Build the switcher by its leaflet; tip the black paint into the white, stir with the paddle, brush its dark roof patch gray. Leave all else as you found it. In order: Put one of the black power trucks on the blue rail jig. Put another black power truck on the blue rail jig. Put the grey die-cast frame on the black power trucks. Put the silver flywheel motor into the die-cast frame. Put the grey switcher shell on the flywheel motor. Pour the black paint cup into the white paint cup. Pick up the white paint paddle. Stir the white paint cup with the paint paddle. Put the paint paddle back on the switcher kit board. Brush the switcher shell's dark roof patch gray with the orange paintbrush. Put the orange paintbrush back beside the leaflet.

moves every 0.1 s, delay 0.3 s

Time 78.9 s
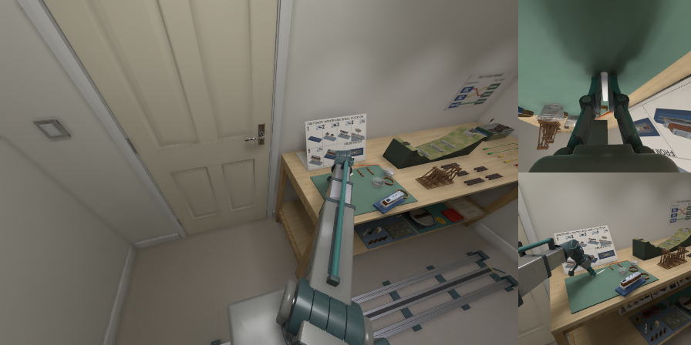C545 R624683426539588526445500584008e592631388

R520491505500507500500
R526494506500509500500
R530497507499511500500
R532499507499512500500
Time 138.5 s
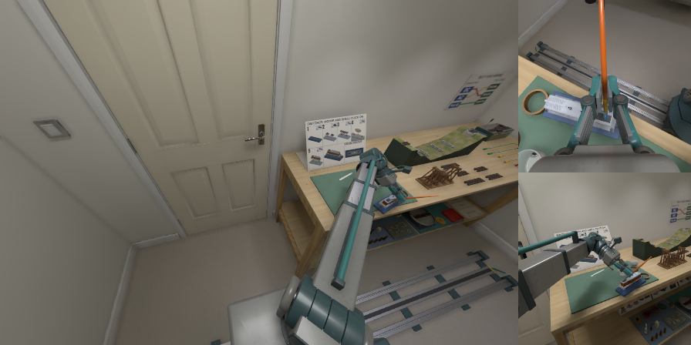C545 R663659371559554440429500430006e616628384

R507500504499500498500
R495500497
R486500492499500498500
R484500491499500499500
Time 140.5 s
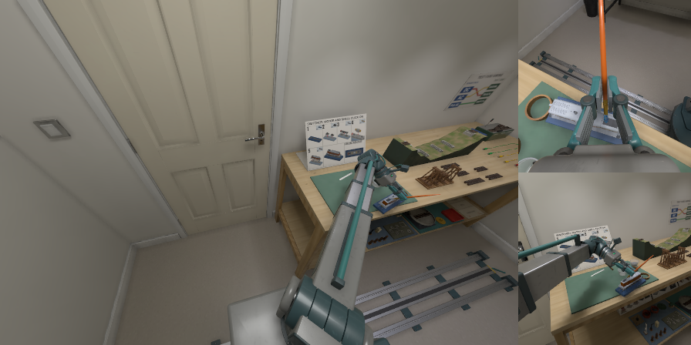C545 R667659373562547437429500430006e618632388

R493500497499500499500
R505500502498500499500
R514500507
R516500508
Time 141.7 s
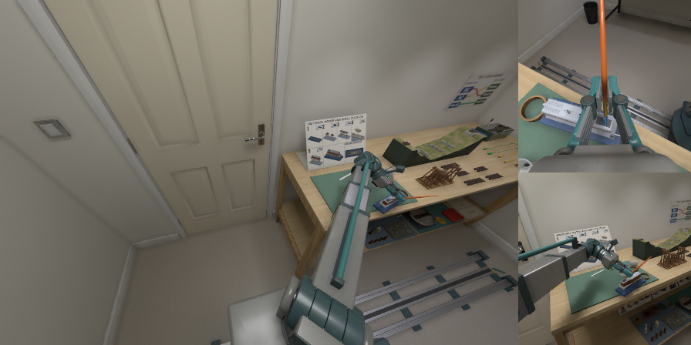C545 R663659371564542435429500430006e614634387

hold
R501500500
hold
hold
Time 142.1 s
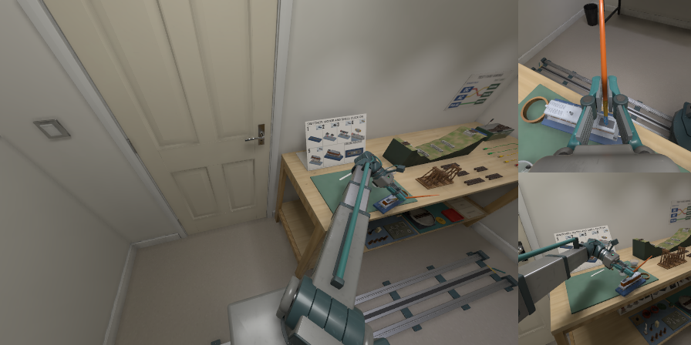C545 R665659372564541435429500430006e615634388

R506501503499500499500
R509501505
R505501503
R495500498499500499500
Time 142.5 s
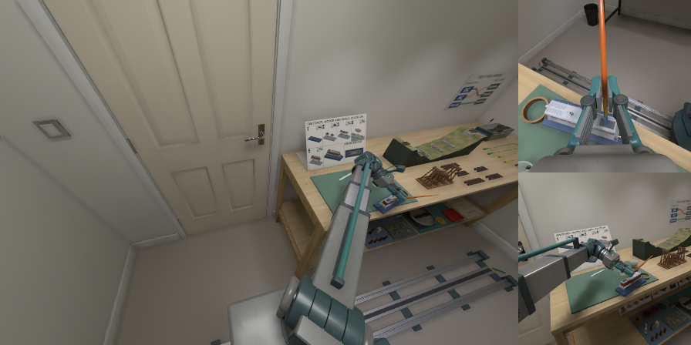C545 R665659372564541435429500430006e616635388

R486500493
R484500492499500498500
R494500496
R505500502499500499500
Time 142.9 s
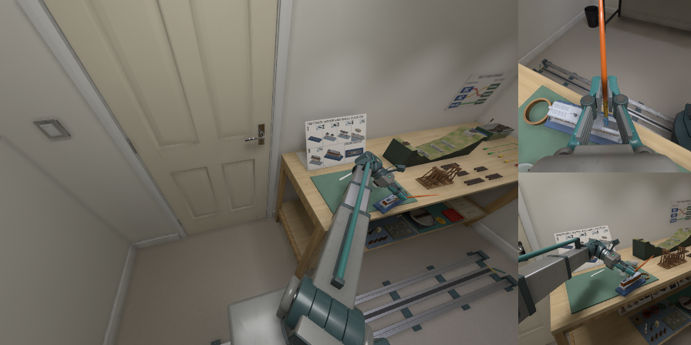C545 R665659372564539434429500430006e615635388

R514500507498500500500
R516501508498500499500
R507501504
R495501498
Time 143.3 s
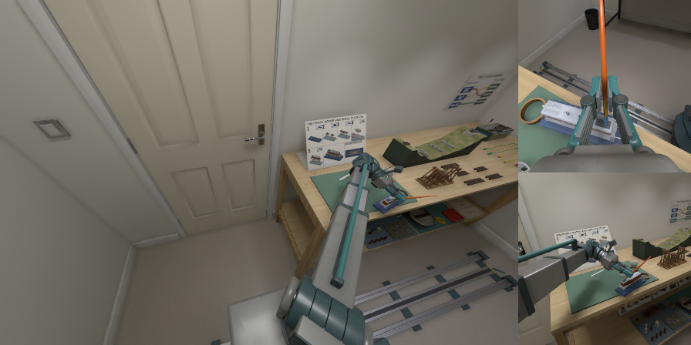C545 R665659372565538434429500430006e615636388

R486500493499500499500
R484500492499500499500
R493500496499500499500
R505500502499500499500
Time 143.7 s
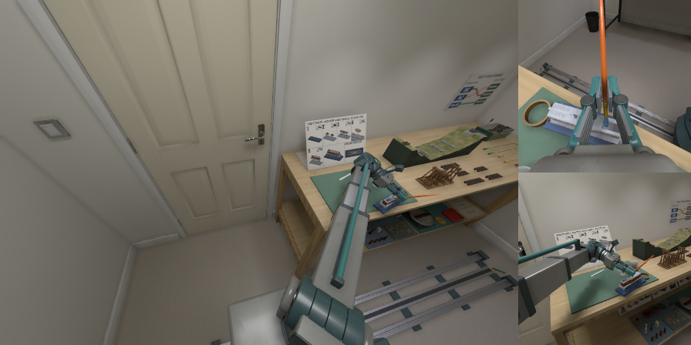C545 R665660372565536433429500430006e615637389

R514500507
R516500508499500499500
R507500504499500499500
R495500498499500498500
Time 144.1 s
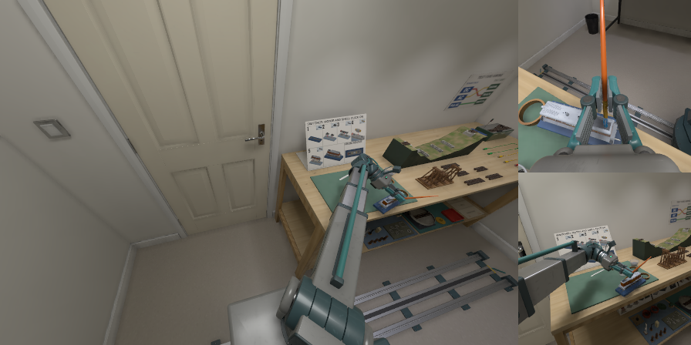C545 R665659372566535433429500430006e614638389

R486500493
R484500491499500499500
R493500496498500499500
R505500502
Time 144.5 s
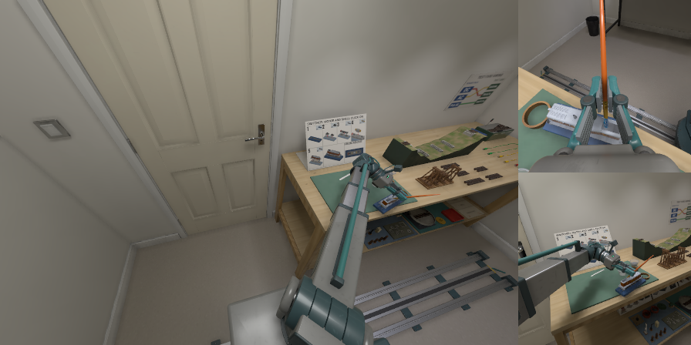C545 R665660372566533433429500430006e614639389

R514501508
R516501508499500499500
R507501503499500499500
R495500497499500498500
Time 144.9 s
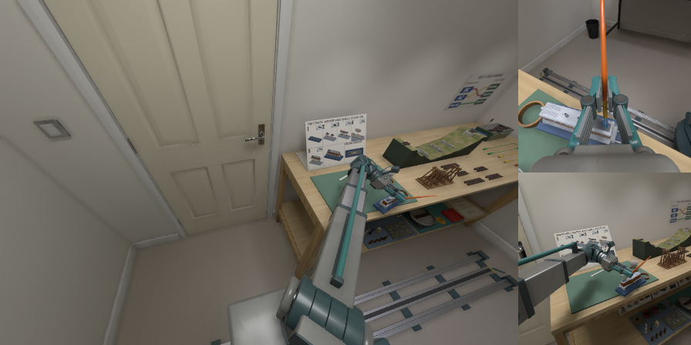C545 R665659372566531432429500430006e614640389

R486500493
R484500492
R494501496
R506501502
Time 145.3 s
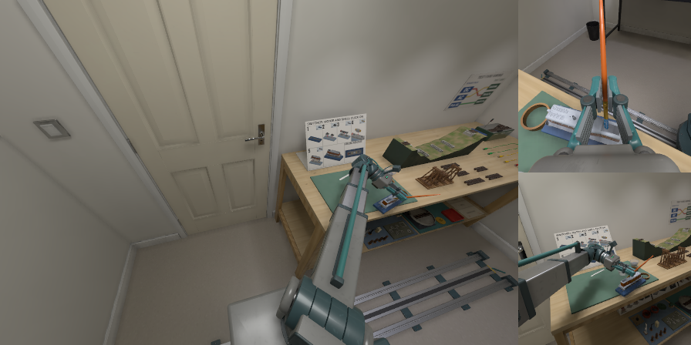C545 R665660372567529432429500430006e614640389

R515501507
R516501508
R507501503
R496500497
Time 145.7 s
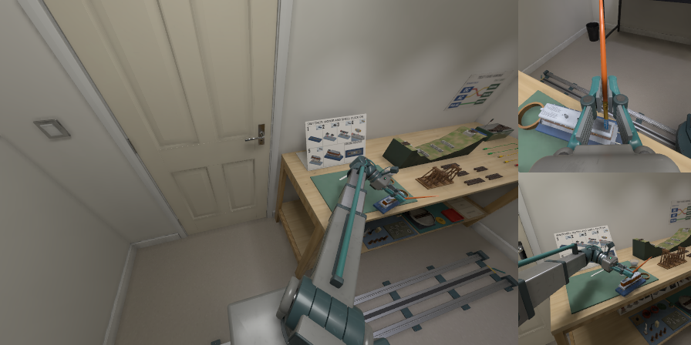C545 R665660372567529432429500430006e614641389

R487500492
R485501491
R493501495
R503501501
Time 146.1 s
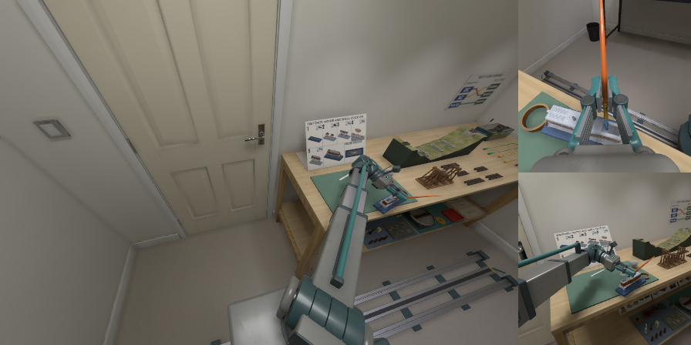C545 R666660372567529432429500430006e614641389

R508501504
hold
hold
hold
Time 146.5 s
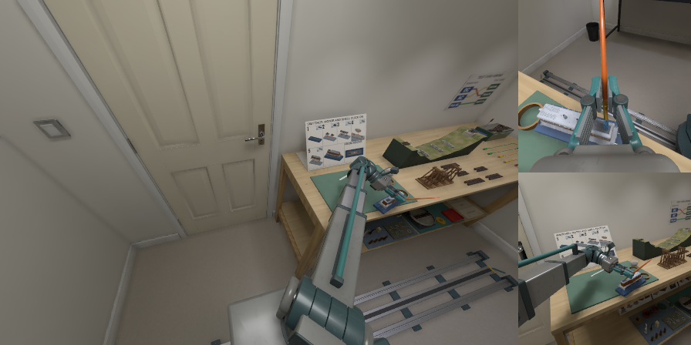C545 R665660371567529432429500430006e614641389

hold
R494500496
R489500494
R492500496
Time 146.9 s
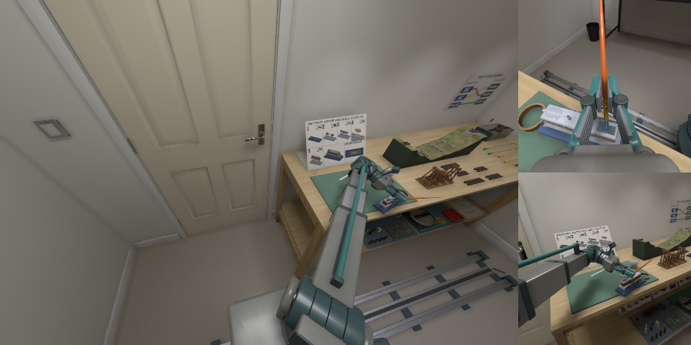C545 R665660371567529432429500430006e614641389

R501500501
R510501505
R512501505
R506501502
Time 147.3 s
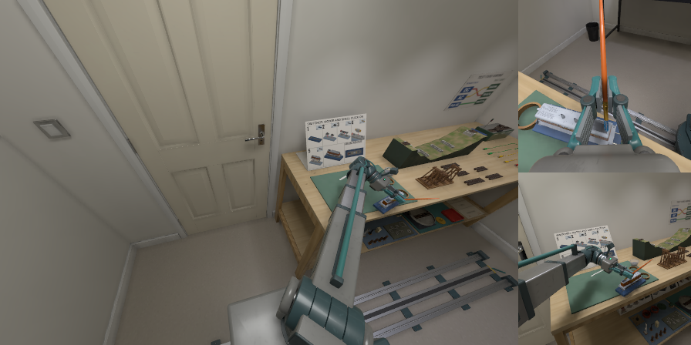C545 R663660370567529432429501430006e612641388

R497501498
R491501494
R489501493
R495500497
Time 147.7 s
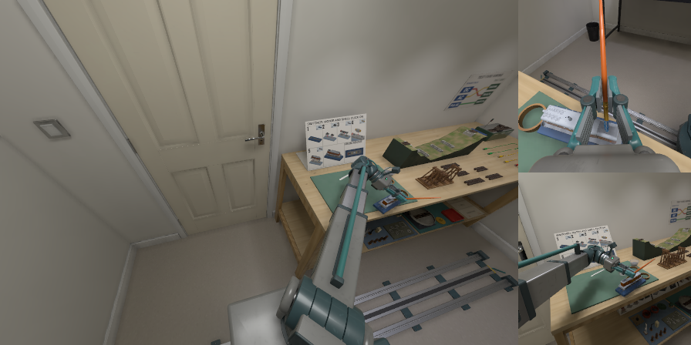C545 R666661371567529432428501430006e615641389

R504500501
R510501505
R513501506
R507501503
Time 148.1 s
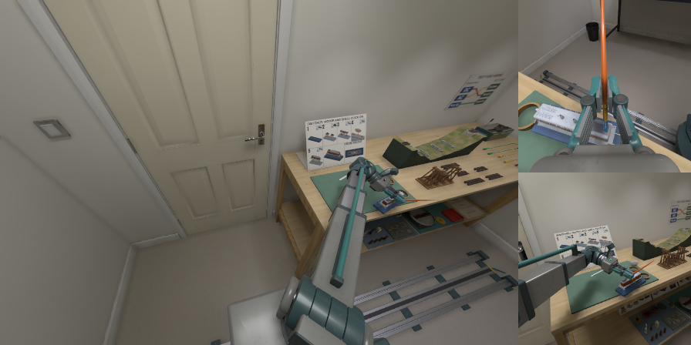C545 R664661370567529432429501430006e613642387

R501500500
R498500498
hold
hold
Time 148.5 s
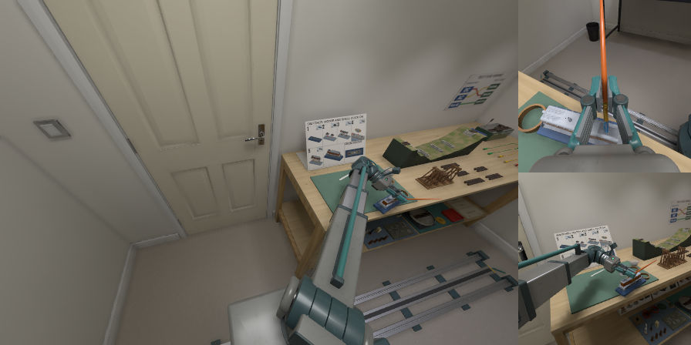C545 R666661371567529432428500430006e615642389

hold
R494500497
R489501494
R493501496
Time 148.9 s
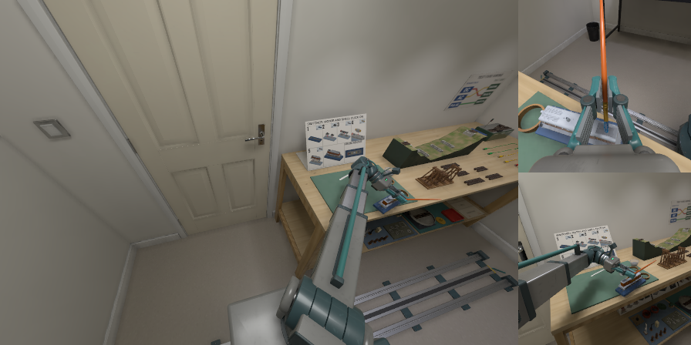C545 R666661371567529432429500430006e615642388

R501501500
R510501505
R512501506
R506501502
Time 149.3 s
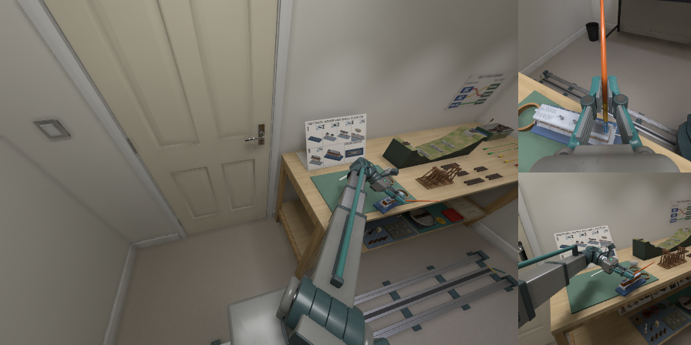C545 R664661369567529432429501430006e613642387

R497500498
R490500494
R489501494
R497501498
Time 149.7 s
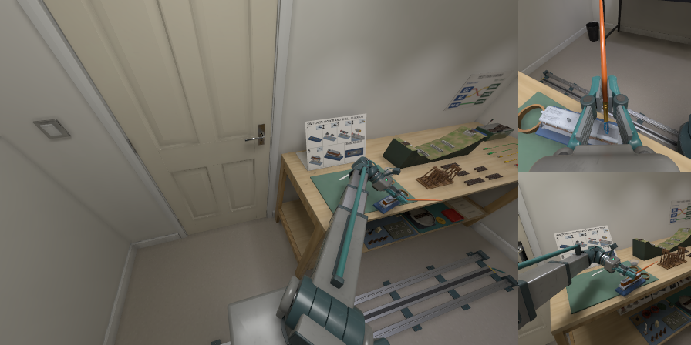C545 R666662370567529432428500430006e615642388

R507501503
R510501504
hold
hold
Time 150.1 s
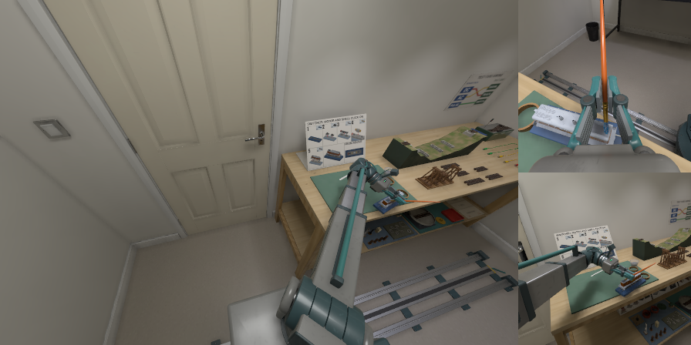C545 R665662369567529432429500430006e613642387

hold
hold
R500494512501499506500
R501490527503498512500
